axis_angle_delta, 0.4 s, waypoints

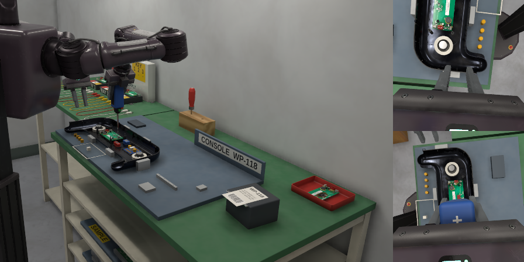R 453 -160 208, 24 34 -91, 81 -58 0, 42. L 506 39 131, -20 -30 -93, -82 57 -1, 30. Base. Camera -1024 -943 664, 90 26 -34, 29 -95 4

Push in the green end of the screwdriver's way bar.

right position: -0.1 0.0 -0.5; rotation: -0.31 -0.15 -0.94 0.1; gripper: 3.2
left position: 0.0 0.4 -0.1; rotation: 0.66 -0.26 -0.70 1.4
base: 0.0 0.0 0.0
